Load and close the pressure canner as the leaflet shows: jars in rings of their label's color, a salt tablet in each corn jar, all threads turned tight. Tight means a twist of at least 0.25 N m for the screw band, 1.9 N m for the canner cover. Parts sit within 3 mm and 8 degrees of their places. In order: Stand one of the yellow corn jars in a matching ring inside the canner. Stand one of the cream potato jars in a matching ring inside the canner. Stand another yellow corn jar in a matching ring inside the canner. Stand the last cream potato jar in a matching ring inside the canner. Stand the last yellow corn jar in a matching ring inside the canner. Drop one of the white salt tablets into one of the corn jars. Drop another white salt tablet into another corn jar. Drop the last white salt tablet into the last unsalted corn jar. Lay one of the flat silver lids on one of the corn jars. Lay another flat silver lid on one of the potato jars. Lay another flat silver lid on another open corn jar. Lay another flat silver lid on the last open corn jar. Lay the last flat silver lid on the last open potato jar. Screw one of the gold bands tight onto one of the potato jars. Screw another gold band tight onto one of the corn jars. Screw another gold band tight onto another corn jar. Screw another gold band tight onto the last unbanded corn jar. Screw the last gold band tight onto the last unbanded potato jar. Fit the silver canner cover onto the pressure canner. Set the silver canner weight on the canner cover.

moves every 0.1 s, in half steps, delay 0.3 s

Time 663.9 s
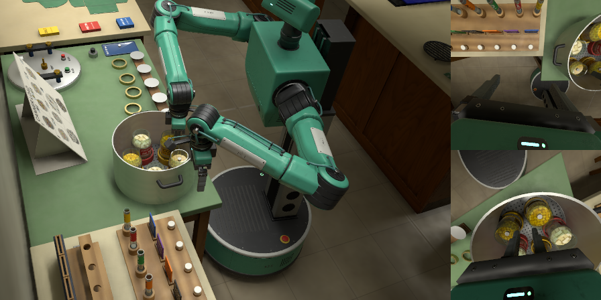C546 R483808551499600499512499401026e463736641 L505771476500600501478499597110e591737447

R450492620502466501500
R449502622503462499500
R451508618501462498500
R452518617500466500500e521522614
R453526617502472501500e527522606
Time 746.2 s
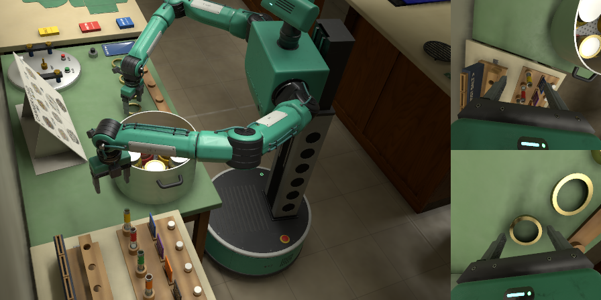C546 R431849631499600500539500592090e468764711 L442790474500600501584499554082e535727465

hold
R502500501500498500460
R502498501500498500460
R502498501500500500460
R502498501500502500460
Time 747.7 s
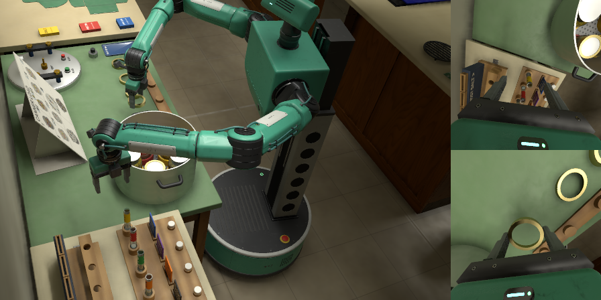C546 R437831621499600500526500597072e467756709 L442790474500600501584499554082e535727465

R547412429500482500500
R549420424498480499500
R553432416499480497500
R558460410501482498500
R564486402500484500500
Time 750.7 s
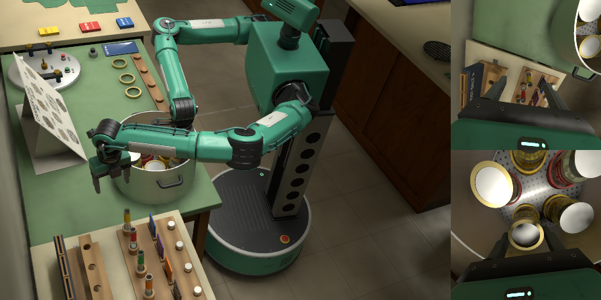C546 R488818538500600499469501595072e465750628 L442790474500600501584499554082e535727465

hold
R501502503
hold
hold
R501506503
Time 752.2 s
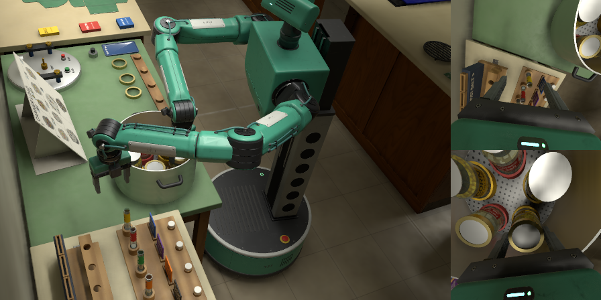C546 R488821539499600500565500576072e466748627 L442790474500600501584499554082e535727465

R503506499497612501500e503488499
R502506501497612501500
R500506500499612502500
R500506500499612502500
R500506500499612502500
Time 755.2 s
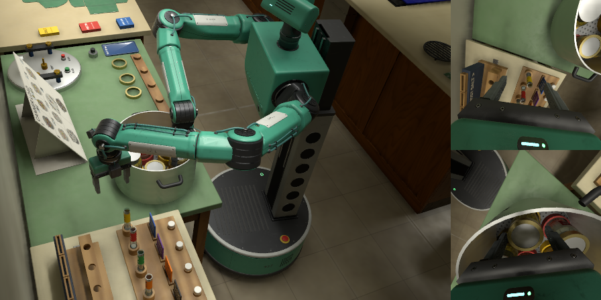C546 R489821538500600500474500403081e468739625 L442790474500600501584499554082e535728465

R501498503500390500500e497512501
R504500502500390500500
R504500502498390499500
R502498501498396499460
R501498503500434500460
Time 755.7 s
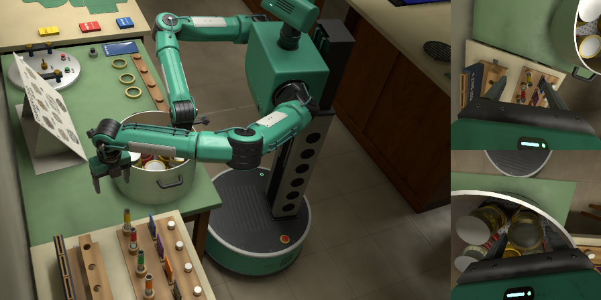C546 R488821538500600500569500428081e467744626 L442790474500600502584499554082e535727465

R503498504500476500460
R503498504500496500490
R503500504499504502490
R503504504500520500490
R501512503500540500500
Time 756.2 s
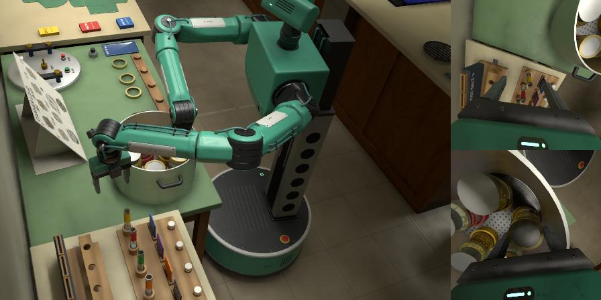C546 R489821538500600499598500480072e466746627 L442791473500600502584499554082e535727465

R501518503500566500500
R503522504502584501500
R503524504500590500500
R503520504500588500500
R503514504500586500500e504496491
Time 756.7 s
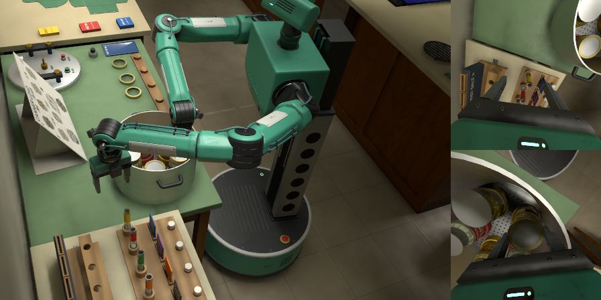C546 R488822538499600499584500446072e466746627 L442790474500600501584499554082e535727465

R503514504500586500500e504496491
R503514504501586498500e503498493
R503514504501586498500
R503514504500586500500
R503512504500584500500
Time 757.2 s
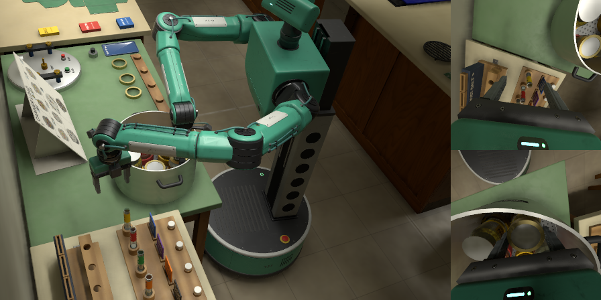C546 R488823538499600499521499402071e467743626 L442790474500600501584499554082e535728465

R501512503500584500500
R501512503500586500500
R502512501500588500500
R502512501500580500500
R502512501500552500500
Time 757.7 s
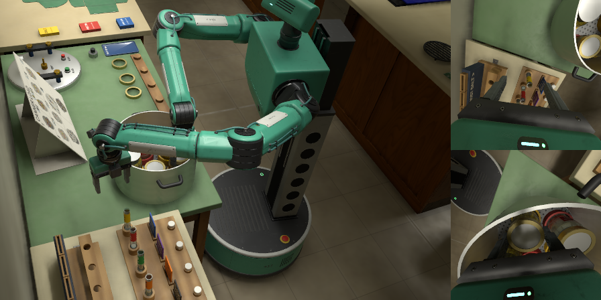C546 R488823538499600499446499416071e468740625 L442790474500600501584499554082e535728465

hold
hold
hold
R502506501
R502500501500500500510
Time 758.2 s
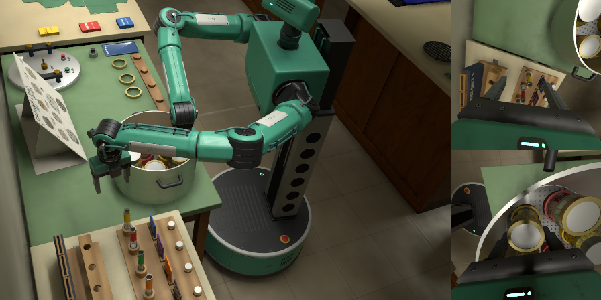C546 R488823538499600499414499449071e469738624 L442790474500600501584499554082e535728465

hold
R501498503
hold
R503496504500494500500
R501498503500456500500
R501500503500414500500
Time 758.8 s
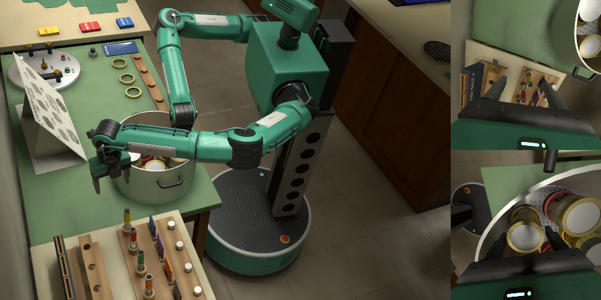C546 R488823538500600500414499448081e469738624 L442790473500600502584499554082e535727465

R501500503498396499500
R502498501498392499500
R501498503500390500500
R501498503500396500460
R502498501500436500460
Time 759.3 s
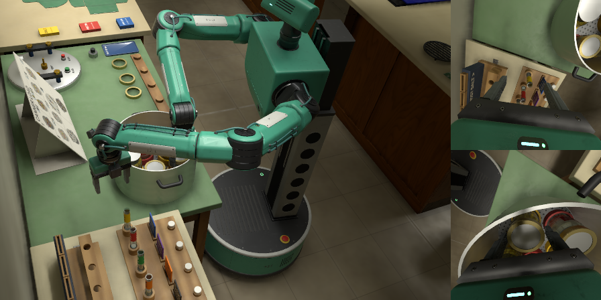C546 R488823538500600499460499408081e468741625 L442790473500600502584499554082e535727465

R502498501499478502460
R501500503499496502490
R501500503500502500490
R501506503500520500490
R503512504499540502500
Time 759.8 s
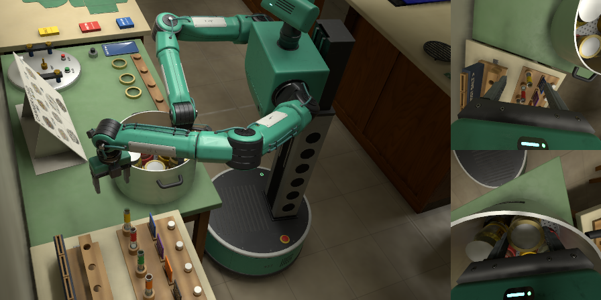C546 R488823538499600499519500402071e467744626 L442790474500600501584499554082e535727465

R501520503500566500500
R501526503500584500500
R501528503500594500500
R501528503500596500500
R501522503500596500500e505496489
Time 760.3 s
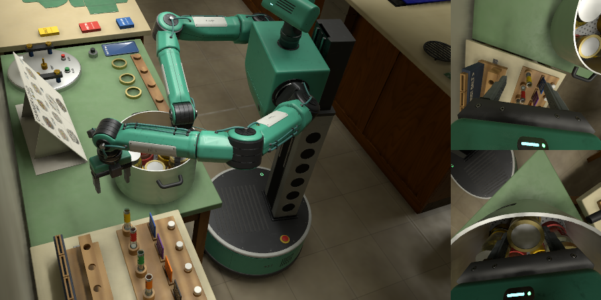C546 R488823538500600499483499401071e467743625 L442790474500600501584499554082e535727465

R501522503500588500500e505496489
R501522503500556500500e503502493
R501522503500522500500
hold
hold
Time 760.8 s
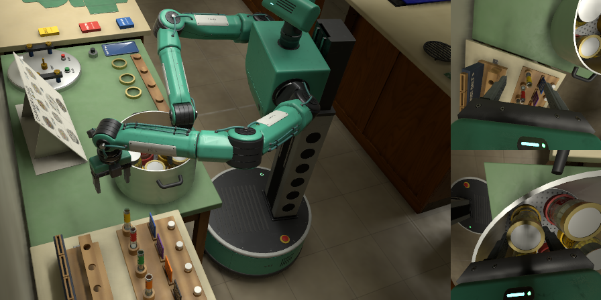C546 R488824538500600499417499445071e468740624 L442790474500600501584499554082e535727465

R501510503
R501502503500500500510
R501500503
hold
R503494504
R503496504500494500500
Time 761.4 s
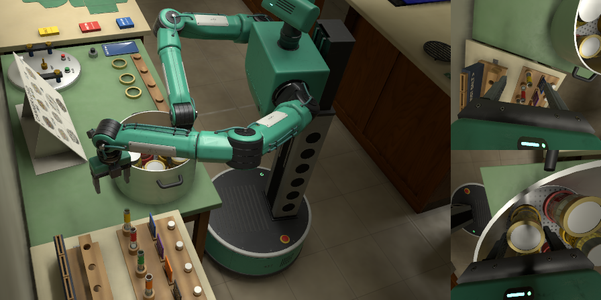C546 R488825538500600499414499449082e468739624 L442791473500600502584499554082e535728465

R502498501500456500500
R502498501500414500500
R501498503500394500500
R501498503500392500500
R501498503499390502500
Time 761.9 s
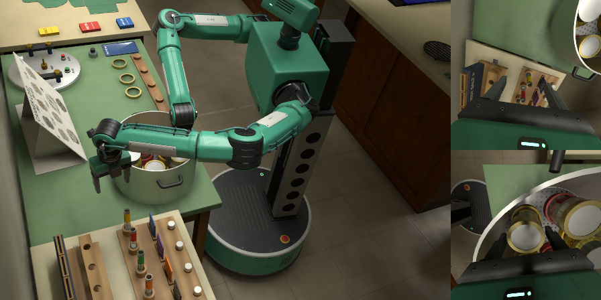C546 R488824538500600499422499438081e468739625 L442790474500600501584499554082e535727465

R502500501499398502460
R502500501500436500460
R503498504500476500460
R503498504500496500490
R501500503500504500490
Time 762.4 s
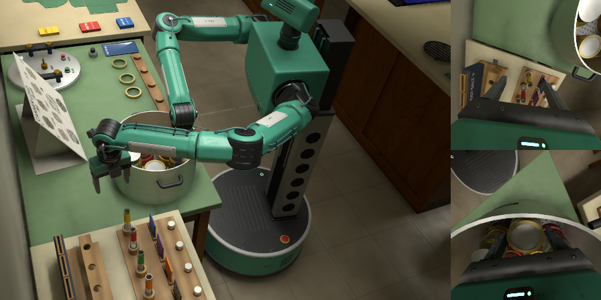C546 R488824538499600499508499400076e467744626 L442790474500600501584499554082e535727465

R501504503500520500490
R501512503500540500500
R501520503500566500500
R501526503500584500500
R501526503500594500500
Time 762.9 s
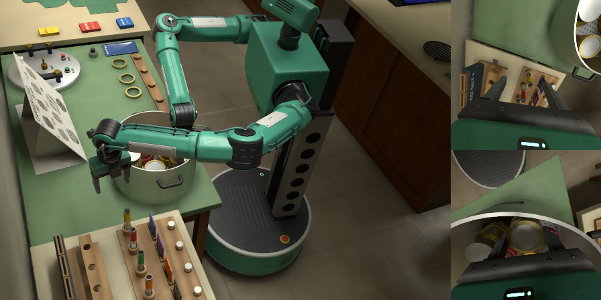C546 R488824538499600499513499401072e467744626 L442790474500600501584499554082e535727465

R501522503500596500500
R501522503500596500500
R501522503500590500500
R501522503500556500500
R501522503500522500500
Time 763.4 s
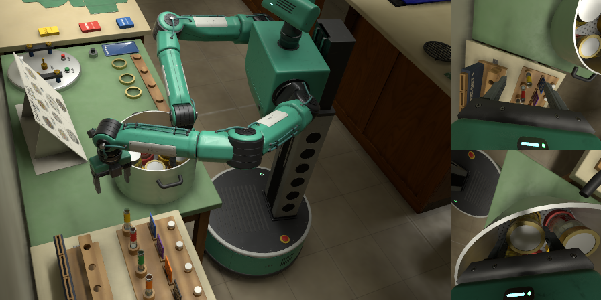C546 R488825538499600499443499418071e467742625 L442790474500600501584499554082e535728465

hold
hold
R501510503
R501502503500502500510
R501500503
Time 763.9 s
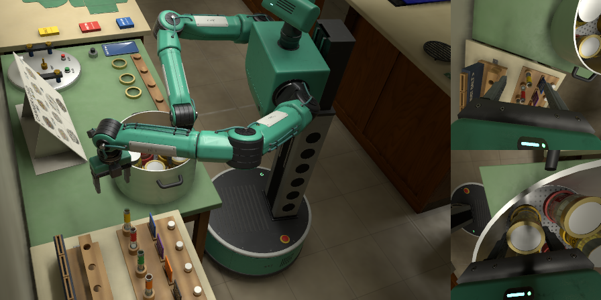C546 R488825538499600499414499449071e468741624 L442790474500600501584499554082e535728465

R501498503500500500500
hold
R503496504500492500500
R502498501500456500500
R502500501500414500500e498512499
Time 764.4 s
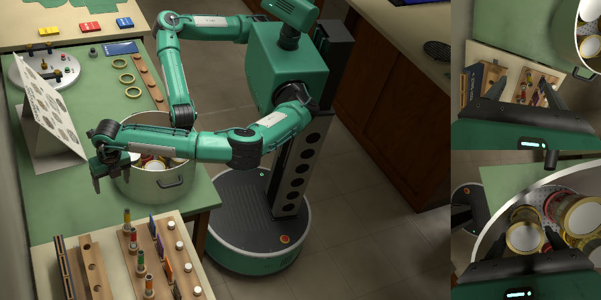C546 R488825538500600500414499449081e468741625 L442790473500600502584499554082e535728465

R501500503500394500500
R501498503500390500500
R501498503500392500500
R501498503498398499460
R502498501498434499460
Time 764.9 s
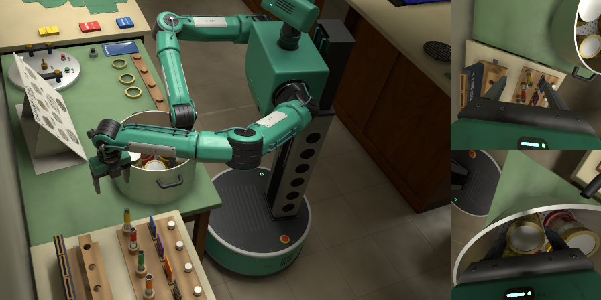C546 R488825538500600500461500408081e467742625 L442790473500600502584499554082e535727465

R502498501500476500460
R502498501499498502490
R501500503499504502490
R501504503500520500490
R501512503500540500500
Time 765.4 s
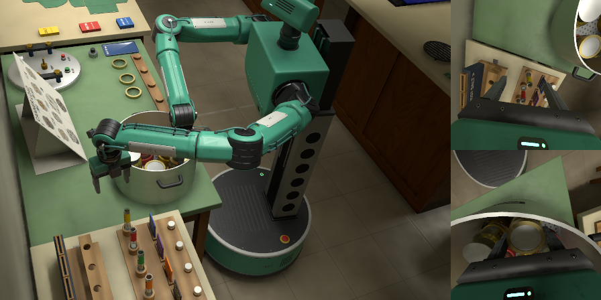C546 R488825538500600500519500402072e467745625 L442790474500600501584499554082e535727465

R501520503500564500500
R501526503500584500500
R502528501499594502500
R502528501497596501500
R502526501497596501500
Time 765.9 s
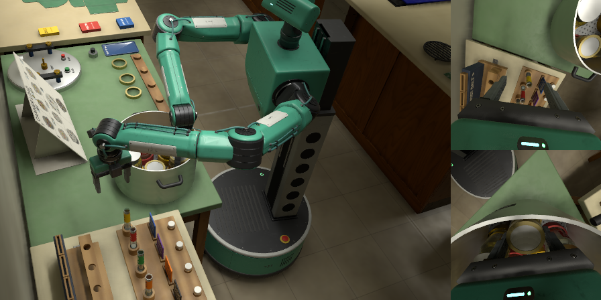C546 R488825538500600500483500401072e467745625 L442790474500600501584499554082e535727465

R502526501497588501500
R499526502499556502500
R499526502499526502500
hold
hold
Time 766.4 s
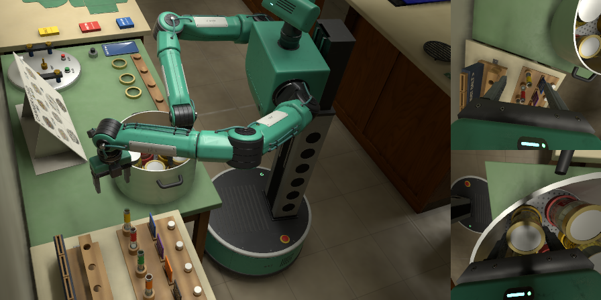C546 R489825538501600500417500444072e468742624 L442790474500600501584499554082e535728465

R499512502498504504500
R501502503498500504510
R501500503
hold
hold
R503496504499494502500
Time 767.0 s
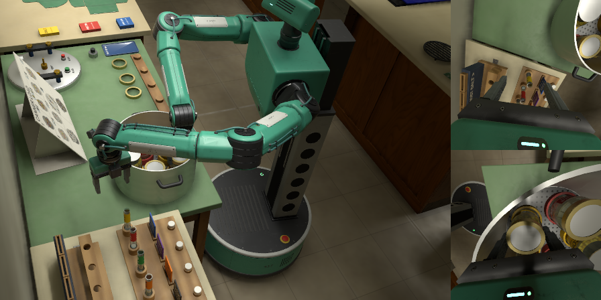C546 R489825538501600500416500446081e468742625 L442791473500600502584499554082e535728465

R502484501500464500500
R503474499500434500500
R502480501500426500500
R503492504500428500500
R503498504500430500500
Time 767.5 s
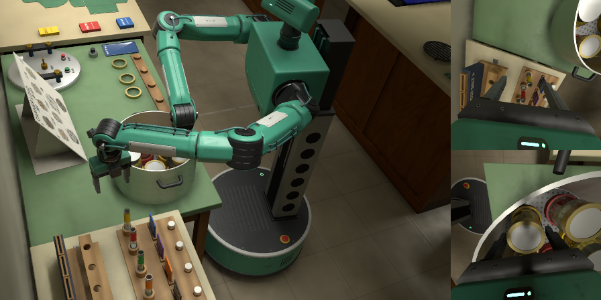C546 R489824538500600499422499437082e468741625 L442790474500600501584499554082e535727465

R502500501500434500460
R502500501499458502460
R501500503499486502460
R501500503500498500490
R501500503498504499490
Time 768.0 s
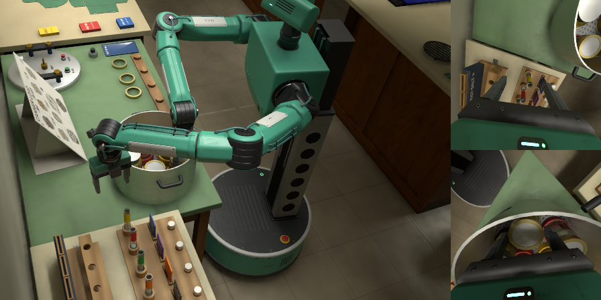C546 R489822538500600500478500403072e467743625 L442790474500600501584499554082e535727465

R501506503498520499490e502498496
R501512503500540500500
R501518503499566502500
R498524504500584500500
R498522504500584500500
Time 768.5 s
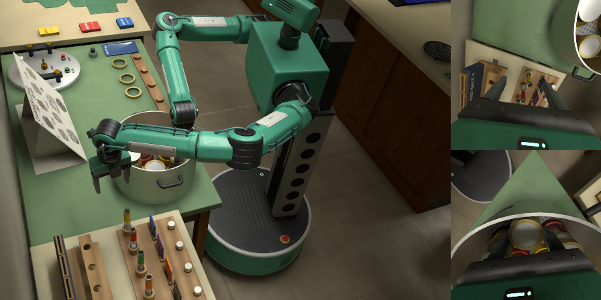C546 R489822538500600499478499402072e467742626 L442790474500600501584499554082e535727465

R498518504500572500500
R500514504500546500500
hold
R500514504500508500500
hold
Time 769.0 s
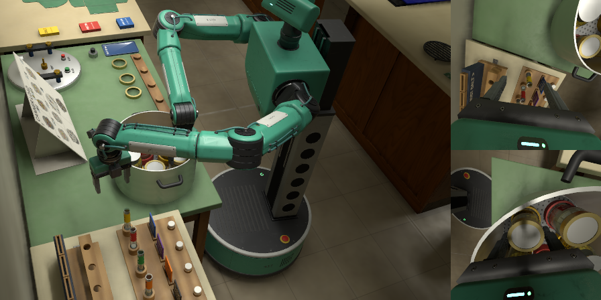C546 R489823538499600499425499434072e468740625 L442790474500600501584499554082e535728465

hold
R501504503500502500500
R501496503500500500500
R501494503
hold
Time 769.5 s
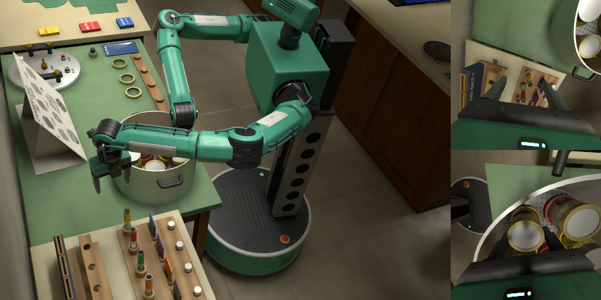C546 R489823538499600499420499440071e468740625 L442790474500600501584499554082e535728465

R501496503500500500500
R501498503500500500510
hold
R501500503
hold
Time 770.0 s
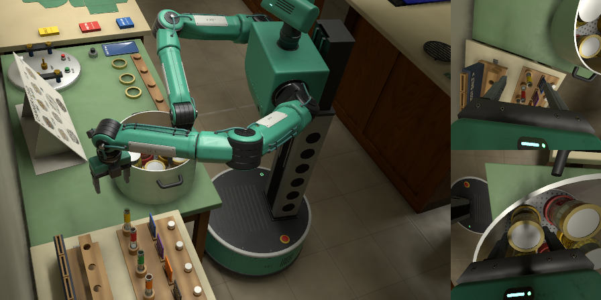C546 R488823538500600499420499440075e468740625 L442790474500600501584499554082e535727465

R502496501500498500500
R501476503500486500500
R498450508500468500500
R490420526500438500500
R480402546500414500508
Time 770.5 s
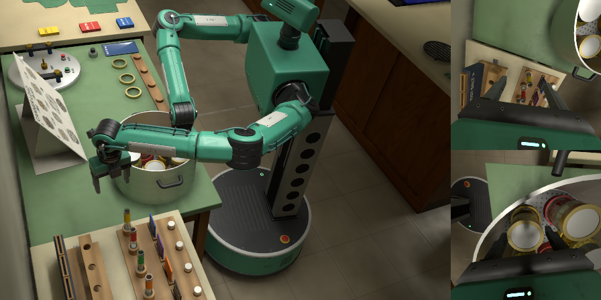C546 R488823538500600499421499439081e468740625 L442790473500600502584499554082e535727465

R465416574500404500500
R454440598500402500500
R447468612500408500500
R445486616500416500500
R445494618502418501500
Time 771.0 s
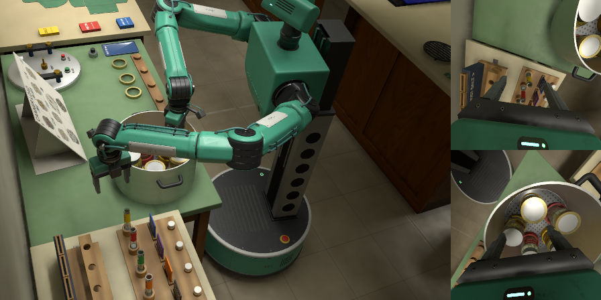C546 R482803550500600499477499403089e465732638 L442790474500600502584499554082e535727465

R445496618502420501500
R445502618502420501500
R445512618500418500500
R445522616501418498500e515528613
R446532614503418499500
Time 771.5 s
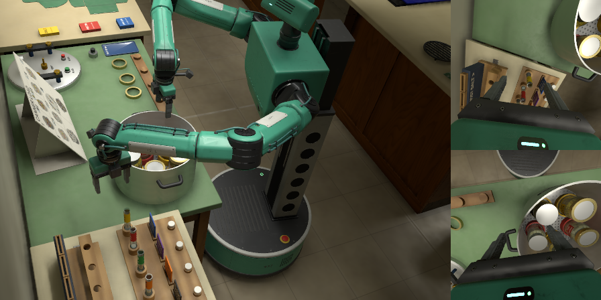C546 R467799581499600499552500415089e460735670 L442790473500600502584499554082e535728465

R449544609502418501500
R451554605500418500500
R451560603500418500500
R452564601500420500500e532538573
R451566599500420500500e534528565
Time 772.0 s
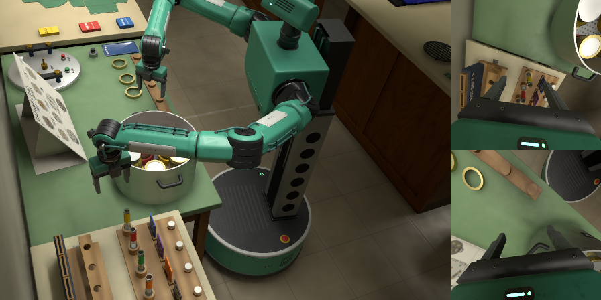C546 R452808611499600499597500474089e464743700 L442790474500600502584499554082e535727465

R452564597499422502500
R451566599499424502500
R452566597500430500500
R455570596502430501500
R458572589501430503500e519520525
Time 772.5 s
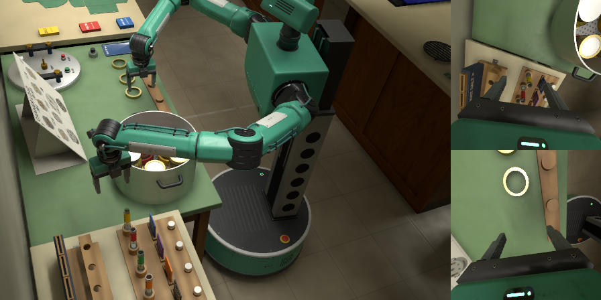C546 R438826637499600499589501545089e474753721 L442790474500600501584499554082e535728465

R470562563500432500500e510516511
R484546534500440500500
R493526514499462502500
R500508504
hold
